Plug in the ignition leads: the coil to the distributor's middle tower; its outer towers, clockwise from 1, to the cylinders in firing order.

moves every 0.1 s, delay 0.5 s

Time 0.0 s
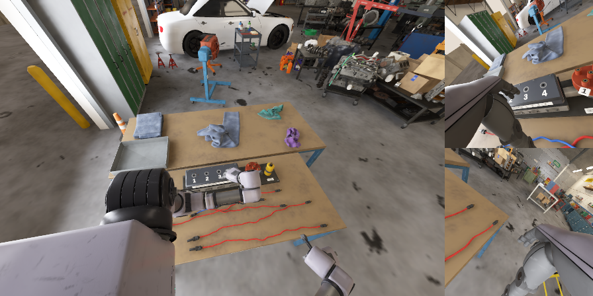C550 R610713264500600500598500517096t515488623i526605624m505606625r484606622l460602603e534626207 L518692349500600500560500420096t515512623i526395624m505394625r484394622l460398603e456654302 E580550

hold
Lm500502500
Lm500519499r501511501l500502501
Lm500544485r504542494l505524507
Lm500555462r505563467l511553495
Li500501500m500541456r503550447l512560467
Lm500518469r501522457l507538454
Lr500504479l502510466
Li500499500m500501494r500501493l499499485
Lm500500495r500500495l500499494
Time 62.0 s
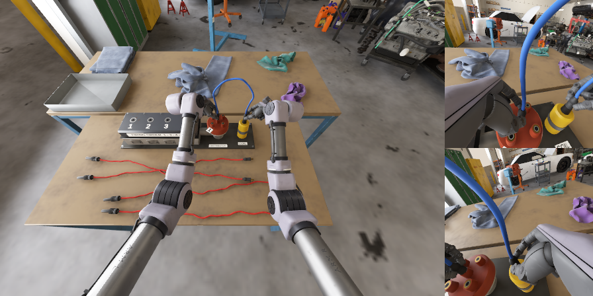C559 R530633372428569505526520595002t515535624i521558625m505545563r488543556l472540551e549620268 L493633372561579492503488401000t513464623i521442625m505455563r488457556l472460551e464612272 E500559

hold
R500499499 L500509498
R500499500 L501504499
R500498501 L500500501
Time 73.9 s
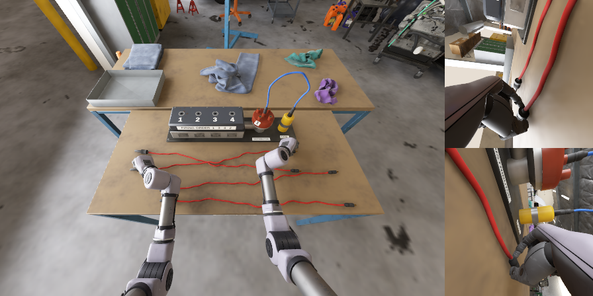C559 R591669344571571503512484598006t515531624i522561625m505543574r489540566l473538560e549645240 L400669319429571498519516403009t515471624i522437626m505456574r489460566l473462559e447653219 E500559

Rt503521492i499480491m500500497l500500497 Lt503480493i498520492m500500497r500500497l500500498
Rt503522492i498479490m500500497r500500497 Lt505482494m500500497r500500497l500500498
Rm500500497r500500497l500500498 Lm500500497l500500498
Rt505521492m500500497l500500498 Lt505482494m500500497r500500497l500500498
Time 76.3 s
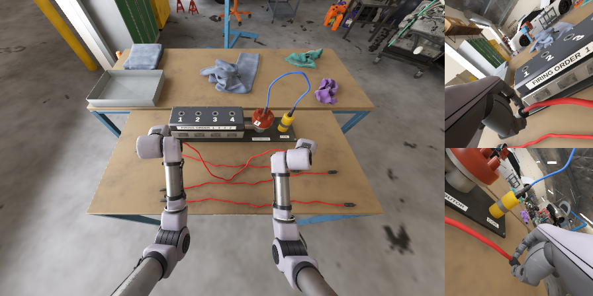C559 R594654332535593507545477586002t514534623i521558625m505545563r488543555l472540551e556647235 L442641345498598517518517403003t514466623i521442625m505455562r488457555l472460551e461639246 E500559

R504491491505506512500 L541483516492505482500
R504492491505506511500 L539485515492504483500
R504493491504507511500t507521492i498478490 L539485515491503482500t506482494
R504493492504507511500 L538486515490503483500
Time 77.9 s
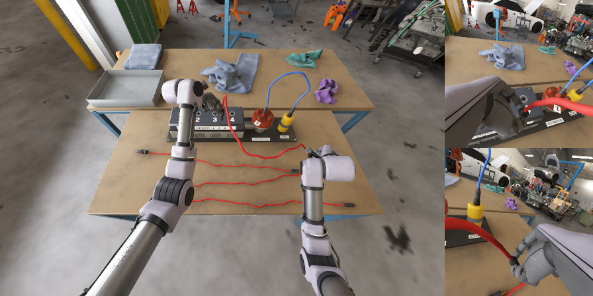C559 R597643321492597524575490565002t515534623i521558625m505545563r488543555l472540551e576648227 L498618365567572482500476403003t514466623i521442625m505455562r488457555l472460551e466608274 E500559

hold
Lt506481493
hold
hold
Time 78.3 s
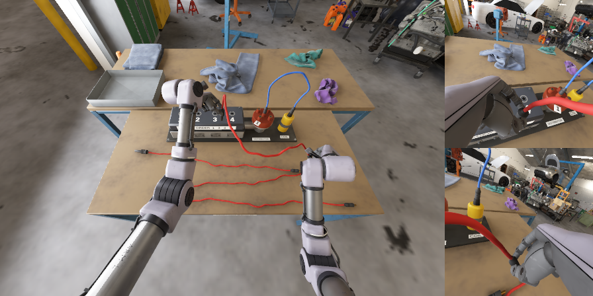C559 R597643321492597524575490565002t515534623i521558625m505545563r488543555l472540551e576648227 L498618365567572482500476403003t514466623i521442625m505455562r488457555l472460551e466608274 E500559

hold
hold
hold
hold
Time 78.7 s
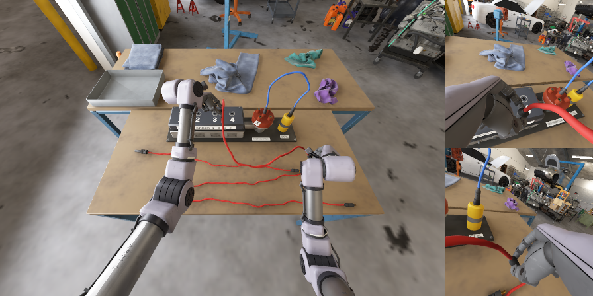C559 R597643321492597524575490565002t515534623i521558625m505545563r488543555l472540551e576648227 L498619365567572482500476403003t514466623i521442625m505455562r488457555l472460551e466608274 E500559

hold
hold
hold
hold
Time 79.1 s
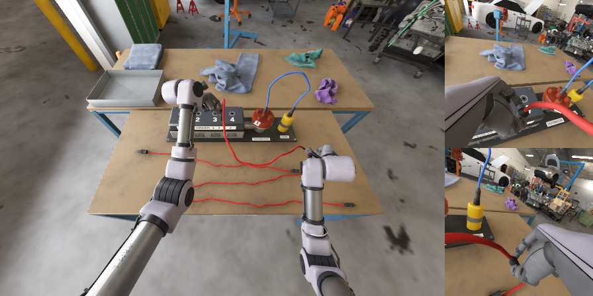C559 R597643321492597524575490565002t515534623i521558625m505545563r488543555l472540551e576648227 L498619365567572482500476403003t514466623i521442625m505455562r488457555l472460551e466608274 E500559

hold
hold
hold
hold
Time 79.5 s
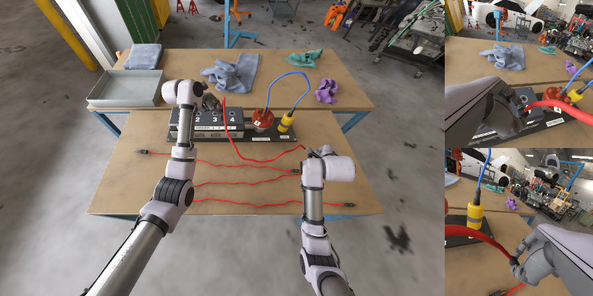C559 R597643321492597524575490565002t515534623i521558625m505545563r488543555l472540551e576648227 L498619365567572482500476403003t514466623i521442625m505455562r488457555l472460551e466608274 E500559

hold
hold
hold
B501503499
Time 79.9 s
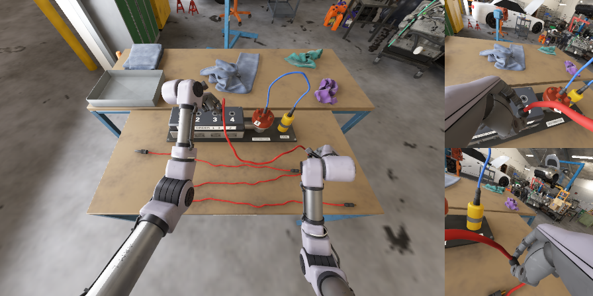C559 R597643321492597524575490565002t515534623i521558625m505545563r488543555l472540551e576648227 L498619365567572482500476403003t514466623i521442625m505455562r488457555l472460551e466608274 E500559

B504512497
B508525493
B513538490
B516549487
B519556484
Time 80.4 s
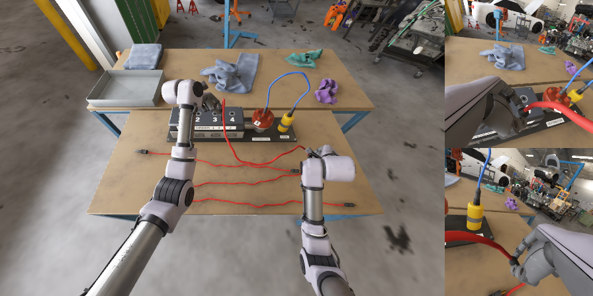C559 R597643321492597524575490565002t515534623i521558625m505545563r488543555l472540551e575648227 L498619365567572482500476403003t514466623i521442625m505455562r488457555l472460551e465608274 E500559

B520560483
L500500500 B521561483
B520559484
B518553485
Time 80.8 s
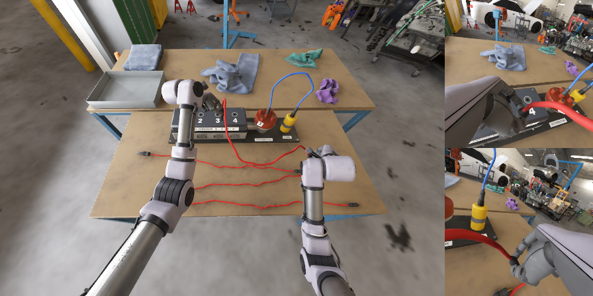C559 R597643321492597524575490565002t515534623i521558625m505545563r488543555l472540551e573648228 L498619365567572482500476403003t514466623i521442625m505455562r488457555l472460551e463608275 E500559

B514542488
B510531491
B505518495
hold
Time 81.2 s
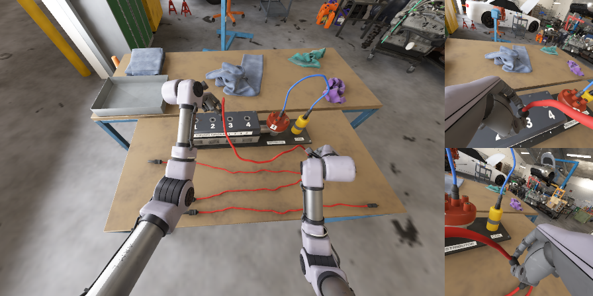C559 R597643321492597524575490565002t515534623i521558625m505545563r488543555l472540551e573648228 L498619365567572482500476403003t514466623i521442625m505455562r488457555l472460551e463608275 E500559

hold
hold
hold
hold
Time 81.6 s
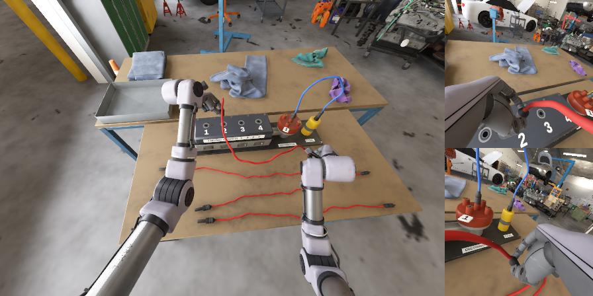C559 R597644321492597524575490565002t515534623i521558625m505545563r488543555l472540551e575648227 L498618366567572482500476403003t514466623i521442625m505455562r488457555l472460551e465608274 E500559

hold
hold
hold
hold
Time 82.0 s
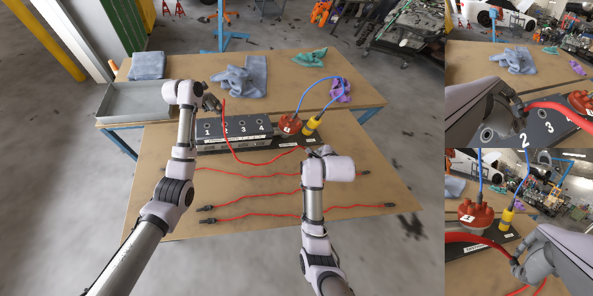C559 R597643321493597524575490565002t515534623i521558625m505545563r488543555l472540551e575648227 L498619365567572482500476403003t514466623i521442625m505455562r488457555l472460551e465608274 E500559

hold
R496492513502503504500 L495502500500502500500
R492483526504507508500 L490504500500504500500
R489477535506510510500 L485504502500505500500
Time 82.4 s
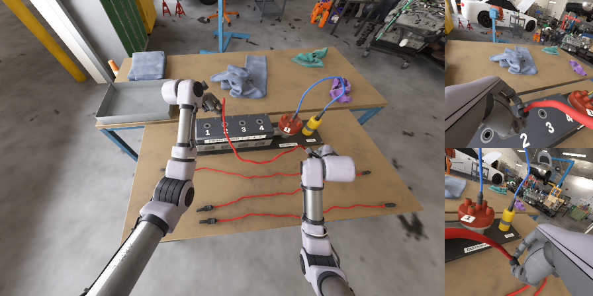C559 R597643321492597524575490565002t515534623i521558625m505545563r488543555l472540551e576648227 L498619365567572482500476403003t514466623i521442625m505455562r488457555l472460551e466608274 E500559

R489477536507512512500 L483504502500506499500
R490479534507512512500 L484505500499507499500
R490481533507512512500 L485505499499507500500
R490483532507512513500 L487504501500506500500
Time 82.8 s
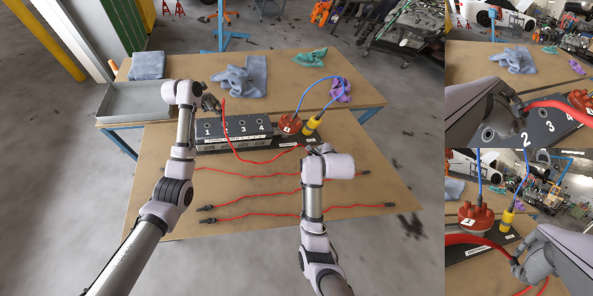C559 R596640326488596527578492561002t515534623i521558625m505545563r488543555l472540551e573646233 L496620365567572481497476403003t514466623i521442625m505455562r488457555l472460551e464608274 E500559

R490486531507512513500 L488504501500506500500
R491490530507511512500 L489504500500507499500
R491493529507511512500 L488504500500507499500
R491497526507511511500 L488505500499506500500
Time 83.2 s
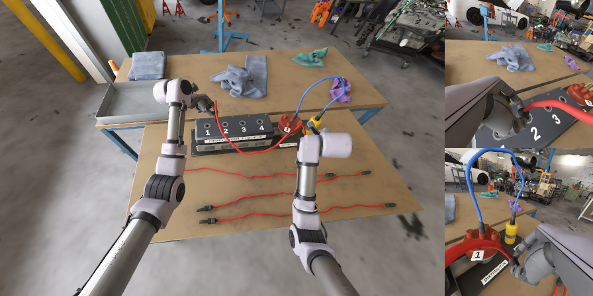C559 R591631341478589539588501547002t515534623i521558625m505545563r488543555l472540551e567639248 L489621365565571474488476404003t514466623i521442625m505455562r488457555l472460551e457606276 E500559

R492500523506510510500 L489505501499506500500
R493504520504507507500 L491505501500504500500
R494505517503505505500t507521492 L492504501
R497504510 L495503500500501500500
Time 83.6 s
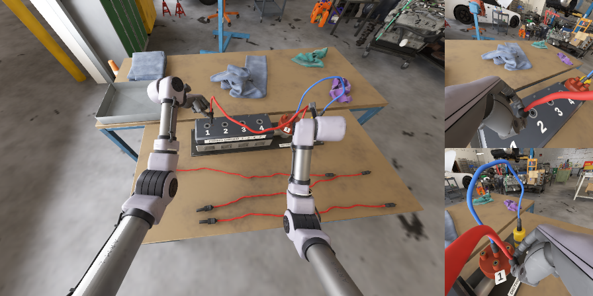C559 R587626354470580552594514532002t515534623i521558625m505545563r488543555l472540551e563633257 L484623365563571468478476405003t515466623i521442625m505455562r488457555l472460551e452603278 E500559

R499501503
hold
hold
hold
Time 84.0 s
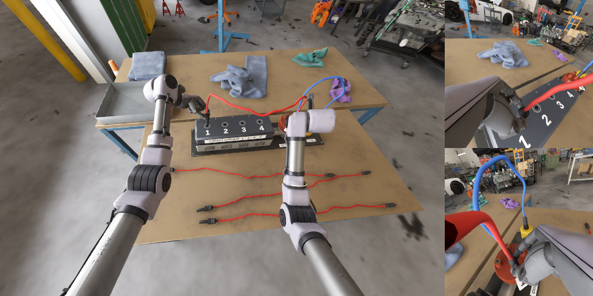C559 R583627364467573560594523523002t515534623i521558625m505545563r488543555l472540551e559630261 L480625365561571464473476407004t515467623i522441625m505455562r488457555l472460551e449600280 E500559

hold
Lt506479492i498521490
hold
hold
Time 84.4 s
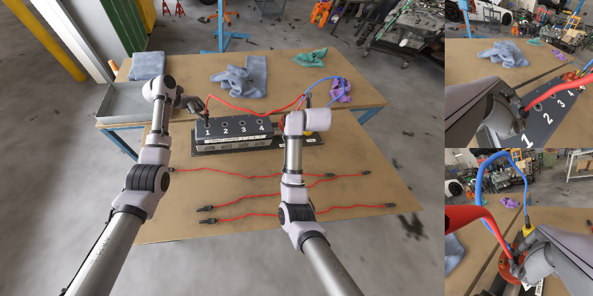C559 R583627364467572561595524522002t516534624i521558625m505545563r488543555l472540551e559629261 L480626365561571464472476407006t515468624i522440625m505455562r488457555l472460551e449600280 E500559

hold
Rt504521492
hold
hold
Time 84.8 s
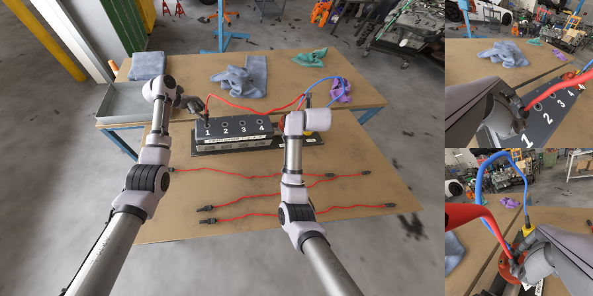C559 R583627364467572561595524522002t516534624i521558625m505545563r488543555l472540551e559629261 L480626365561571464472476407007t515469624i522440625m505455562r488457555l472460551e449600280 E500559

hold
hold
hold
hold
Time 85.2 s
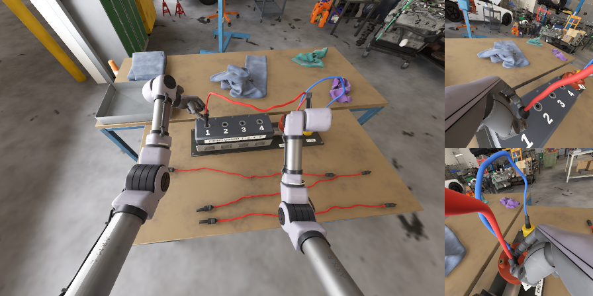C559 R583627364467572561595524522002t515534624i521558625m505545563r488543555l472540551e559629261 L480626365561571464472476407007t515469624i522440625m505455562r488457555l472460551e449600280 E500559

hold
R500502500502500498500 L500502500502500498500
R500503499503500496500 L500503500505500496500
R500504499503500495500 L499504499505500495500
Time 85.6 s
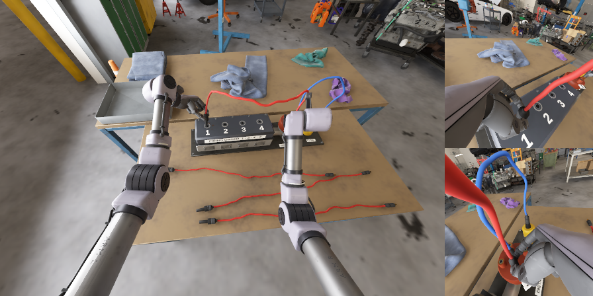C559 R583627364467572561595524522002t515534624i521558625m505545563r488543555l472540551e559629261 L480626365561571464472476407007t516469624i522440625m505455562r488457555l472460551e449600280 E500559

R500502499502500496500 L499503499504500496500
hold
R500500500501500499500
hold
L499500500
hold
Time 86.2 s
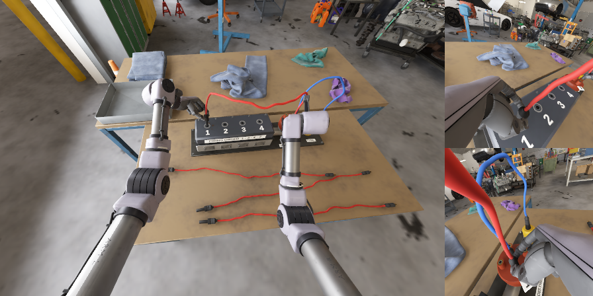C559 R583628364471572564596518523002t515534624i521558625m505545563r488543555l472540551e557632259 L480627365564569467471482406007t516469624i522440625m505455562r488457555l472460551e447605278 E500559

hold
hold
hold
hold
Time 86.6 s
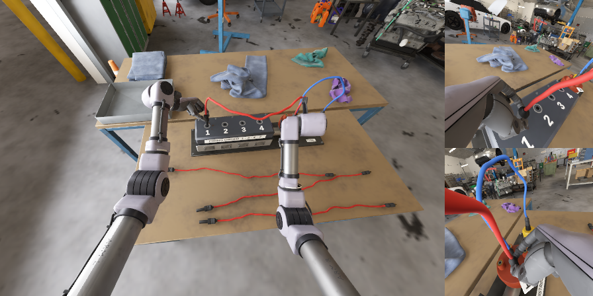C559 R583629364472571564596516523002t515534623i521558625m505545563r488543555l472540551e557632258 L480627365565569468471484406007t516469624i522440625m505455562r488457555l472460551e447605278 E500559

hold
hold
hold
hold
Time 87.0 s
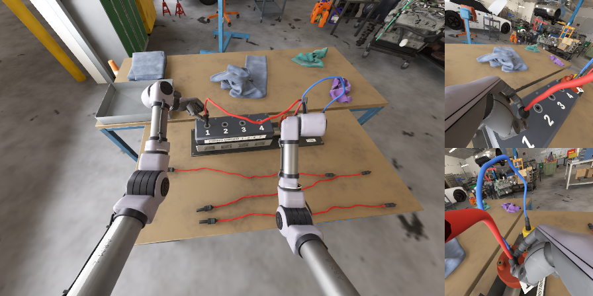C559 R583628364472571564596516523002t515534623i521558625m505545563r488543555l472540551e557632258 L480627365565569468471484406007t516469624i522440625m505455562r488457555l472460551e447605278 E500559

hold
R500501501499500500500 L500501500
R500502501 L500502500
R499502501499500500500 L500503500
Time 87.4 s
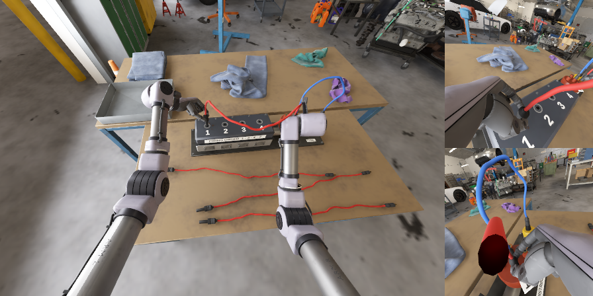C559 R583628364472571564596516523002t515534623i521558625m505545563r488543555l472540551e557632258 L480627365565569468471484406007t516469624i522440625m505455562r488457555l472460551e447605278 E500559

R499502500 L500503500
R500503500 L500504500
R500504500 L500505500
R500504499 L500506500t504478492i498520491
